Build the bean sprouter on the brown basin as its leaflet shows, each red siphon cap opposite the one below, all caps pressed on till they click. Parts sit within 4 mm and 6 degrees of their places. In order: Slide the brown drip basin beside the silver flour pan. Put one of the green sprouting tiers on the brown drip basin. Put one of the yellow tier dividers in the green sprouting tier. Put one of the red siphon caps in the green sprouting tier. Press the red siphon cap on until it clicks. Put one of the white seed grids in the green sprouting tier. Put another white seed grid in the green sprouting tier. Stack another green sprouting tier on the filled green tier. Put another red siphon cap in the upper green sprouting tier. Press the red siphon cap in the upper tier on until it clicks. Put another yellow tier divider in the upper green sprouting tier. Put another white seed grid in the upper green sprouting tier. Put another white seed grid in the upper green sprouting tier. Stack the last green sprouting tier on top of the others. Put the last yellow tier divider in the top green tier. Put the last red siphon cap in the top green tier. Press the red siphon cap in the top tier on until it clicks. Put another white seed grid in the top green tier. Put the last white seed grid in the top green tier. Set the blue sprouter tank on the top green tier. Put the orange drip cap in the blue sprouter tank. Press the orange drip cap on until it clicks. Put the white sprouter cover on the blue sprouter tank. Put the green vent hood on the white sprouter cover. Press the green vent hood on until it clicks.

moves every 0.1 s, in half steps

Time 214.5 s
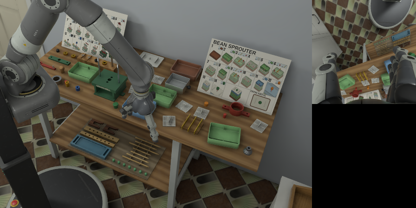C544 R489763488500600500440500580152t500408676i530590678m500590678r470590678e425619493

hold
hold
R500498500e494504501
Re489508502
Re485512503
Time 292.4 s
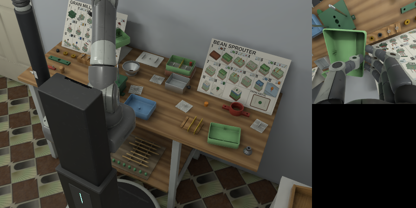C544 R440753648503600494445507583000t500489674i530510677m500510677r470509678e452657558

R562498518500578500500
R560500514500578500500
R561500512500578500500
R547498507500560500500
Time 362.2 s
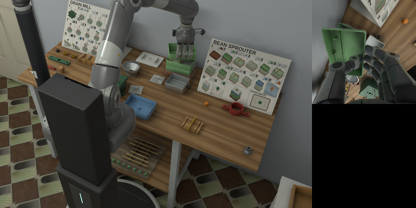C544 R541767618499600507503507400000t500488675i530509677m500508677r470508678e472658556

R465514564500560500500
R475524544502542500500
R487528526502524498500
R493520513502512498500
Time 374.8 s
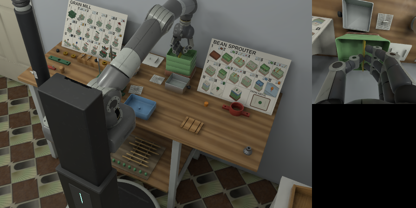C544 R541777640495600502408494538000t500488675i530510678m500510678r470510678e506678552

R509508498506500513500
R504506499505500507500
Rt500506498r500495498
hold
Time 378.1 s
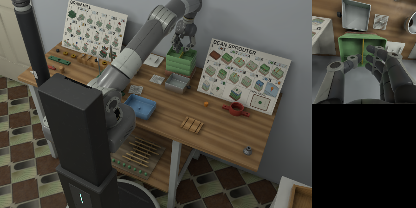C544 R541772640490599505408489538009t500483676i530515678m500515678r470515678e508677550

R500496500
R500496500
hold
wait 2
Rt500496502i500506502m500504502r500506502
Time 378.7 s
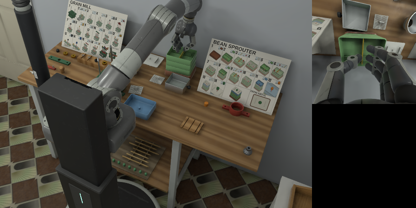C544 R541772640490599505408489538009t500483676i530515678m500515678r470515678e508677550

Rt500480507i500525506m500522506r500525505
Rt500457508i500574500m500547506r500573500
Rt500437501i500596482m500560500r500596482
Rt500443495i500581475m500556494r500581475
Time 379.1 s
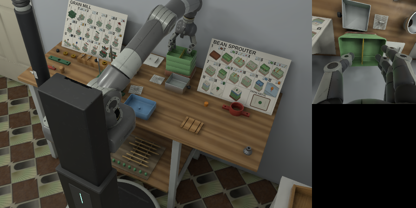C544 R541772640490599505408489538063t500459683i530558685m500544685r470558685e508677550

Ri500545477
Rt500480494i500518487r500518487
Rt500488496i500508494r500508494
hold
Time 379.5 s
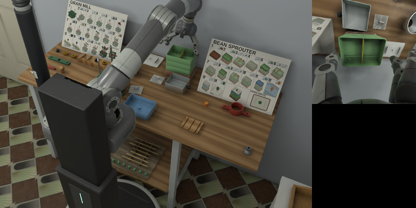C544 R541772640490599505408489538152t500411677i530623659m500589678r470623658e508677550

R496492497t500505499m500492500
R487476491t500512500m500488500
R471468482500498500500m500489500
R452468472500496500500t500509499m500490499
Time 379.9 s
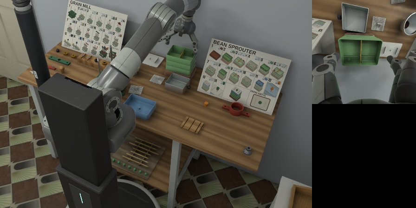C544 R538768638490599505408489537137t500418677i530624658m500579679r470625657e507671547

R437478465500496502500t500507499m500490499
R426488463500496502500t500507499m500489499
R417498464500494500500t500507500m500488500
R417506465500494500500t500507500m500487500
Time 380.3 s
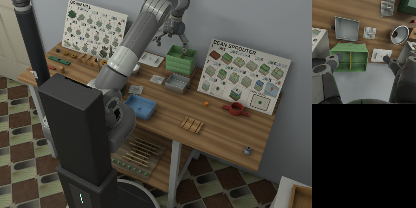C544 R525765631490599505407489535120t500425676i530624658m500568678r470625657e501658539

R416514469502494502500t500508500m500487501
R418520474502494502500t500508500m500488500
R417524478t500509500m500488500
R414524481500496500500t500509500m500488500
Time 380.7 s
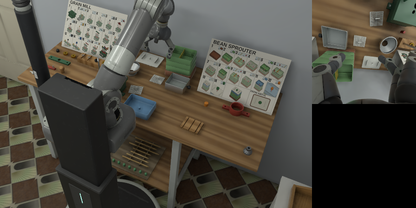C544 R504769624490599506405488530094t500434676i530624658m500551678r470625657e495651535

R413526485500494500500t500509500m500488500
R414524489500494500500t500510500m500488500
R414526493502494502500t500510500m500488500
R413526497502494502500t500510500m500488500
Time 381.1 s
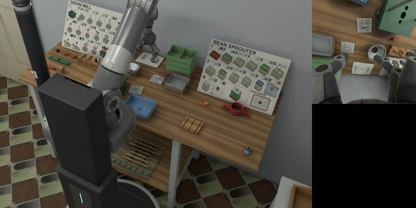C544 R484775621489599506404488526070t500444676i530624658m500537678r470625657e489648537

R414524502500494500500t500511500m500488500
R413524506500494500500t500511500m500488500
R413526507502494500500t500512500m500495500
R415526510502494500500t500512500m500495500
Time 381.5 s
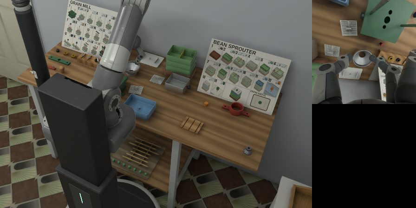C544 R465781622489599506403488522045t500456676i530624658m500524678r470625657e483649542

R416528514502496500500t500512500
R419532521502496500500t500513500
R425538520502496500500t500513500
R435546518502496502500t500503499i500500499m500496499
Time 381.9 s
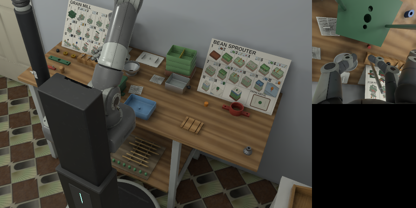C544 R447788625489599506402488519029t500470676i530624658m500522678r470625657e475653550

R452550515t500504500i500501499m500500499
R472552509502498500500t500503499m500498499
R487546504t500506498i500501499m500495498r500498502
R496536501t500501500i500503497m500500501r500500499
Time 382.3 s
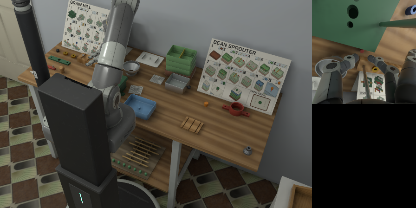C544 R439799628489599507402488517023t500474676i530622660m500520677r470624657e472660558

R500524500t500503499i500501499m500497499r500499501
R502512498t500501501i500505496m500504502r500501498
R502504498m500503501r500504496
Rt500500501i500504497r500503497
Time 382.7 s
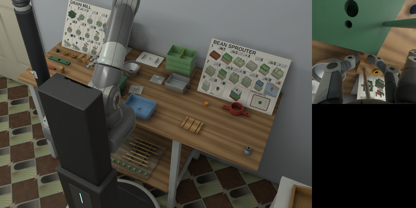C544 R439803627488599507402487517021t500476676i530624658m500520678r470621660e472662559

Rr500505496
hold
Rr500503497
R500504500
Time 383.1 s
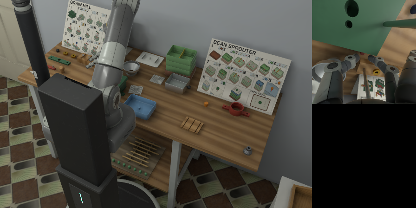C544 R440803627488599507402487517023t500476676i530624658m500521678r470625657e472662559

R500512500
R502516500
R502514500
R500514500
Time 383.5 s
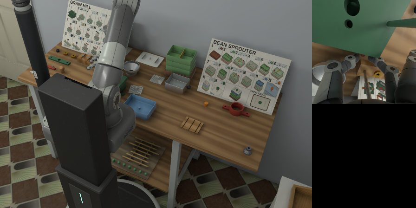C544 R440806628488599507402487517023t500476676i530624658m500521678r470625657e472664561

R498518500
R500520500
R500518500
R500512500
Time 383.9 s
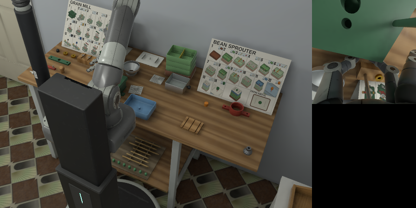C544 R440810628488599507402487517023t500476676i530624658m500521678r470625657e472667563

hold
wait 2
Rt500501500m500498500
Rt500504499i500499500m500494498r500497502
Rt500504500i500501499m500497500r500500501
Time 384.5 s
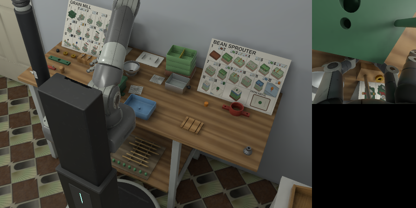C544 R440810628488599507402487517020t500476676i530623658m500520678r470624657e472667563

Rt500502499i500501499m500497499
Rt500505498i500501499m500494498r500498502
Rt500501500i500503497m500499500r500501500
Rt500503499i500502498m500496499r500498502
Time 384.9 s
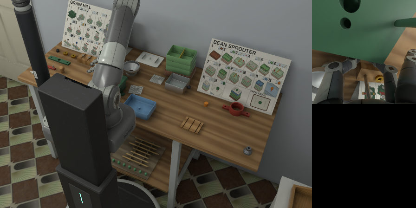C544 R440810628488599507402487517013t500480675i530620661m500516677r470623658e472667563

Rt500505499i500499501m500493498r500493506
R500496500t500506498i500494504m500491497
R500492500t500507498i500492506m500491497r500492506
R500484500i500492506r500492506
